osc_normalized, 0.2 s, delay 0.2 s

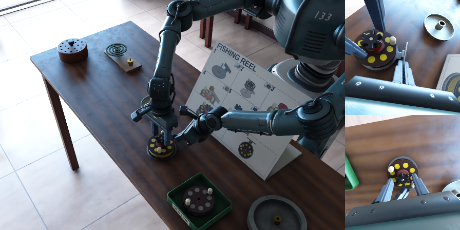R 565 -126 70, 0 0 -100, 10 -100 0, 50. L 488 -123 21, 23 -59 -77, -93 -36 0, 3. Base. Camera 1029 544 949, -44 -58 -69, -80 60 0

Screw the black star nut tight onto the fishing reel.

[0.001, -0.002, 0.000, 0.000, 0.000, 0.003, 0.81, 0.000, 0.000, 0.000, 0.000, 0.000, 0.000, 0.99, 0.000, 0.000, 0.000]
